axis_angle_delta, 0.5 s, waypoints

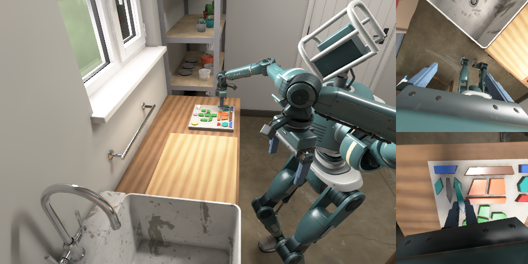R 187 -734 78, -1 0 -100, 21 98 0, 15. L 381 239 451, 0 0 -100, 0 -100 0, 110. Base. Camera 713 625 887, -20 -79 -58, -96 27 -3

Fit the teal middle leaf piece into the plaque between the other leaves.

right position: -2.0 -2.7 -0.4; rotation: 0.01 -0.01 -1.00 11.7; gripper: 0.0
left position: 0.0 0.0 0.0
base: 0.0 0.0 0.0
